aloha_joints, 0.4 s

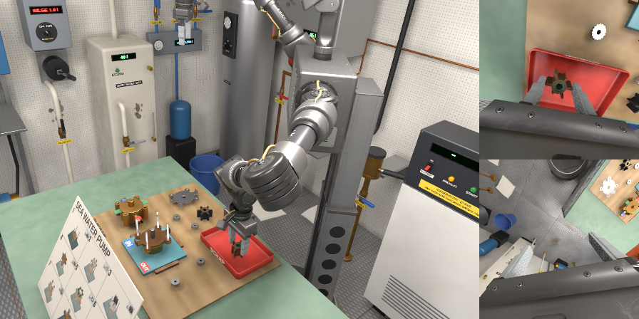R joints 141 7 -141 64 -85 62 125, 572 -241 543, 0 0 -100, 0 100 0, 110. L joints 86 74 -123 137 -63 -27 8, 265 416 79, 0 0 -100, 67 -74 0, 52. Torso joints 885. Base. Camera 235 1295 909, 4 -86 -51, -99 -9 7
[1.497, 1.299, -2.148, 2.384, -1.107, -0.467, 0.145, 0.47, 2.468, 0.129, -2.468, 1.119, -1.478, 1.083, 2.177, 1.00, 0.885, 0.000, 0.000, 0.000]

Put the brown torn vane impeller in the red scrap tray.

[1.456, 1.289, -2.154, 2.364, -1.067, -0.496, 0.121, 0.46, 2.468, 0.128, -2.468, 1.119, -1.478, 1.083, 2.177, 1.00, 0.885, 0.000, 0.000, 0.000]
